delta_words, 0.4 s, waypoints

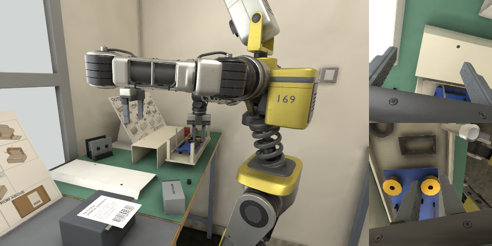R 72 289 902, 0 100 0, 99 0 -13, 28. L -205 164 780, 0 100 0, 30 0 95, 92. Base. Camera 368, 0 23 97, 100 -2 0

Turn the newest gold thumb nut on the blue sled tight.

R down 1 away 1 ccw 56 open 11 L right 0 B500500500
